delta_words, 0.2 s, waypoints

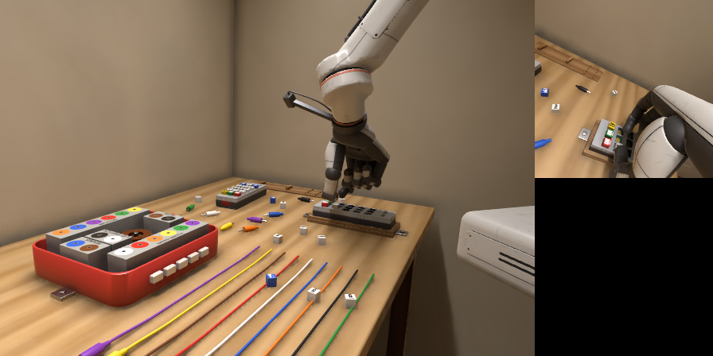R 163 229 839, -12 99 8, 59 1 81, 12, tips 24 42 155, 25 90 157, 9 61 100, -14 58 87, -31 56 79. Base. Camera 281, 1 21 98, 100 -3 0

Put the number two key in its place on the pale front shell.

R right 10 away 34 tipnear 1 cw 7 tipright 1 open 1t500501500i500501500m500501504r500500503l500500502 B500500500
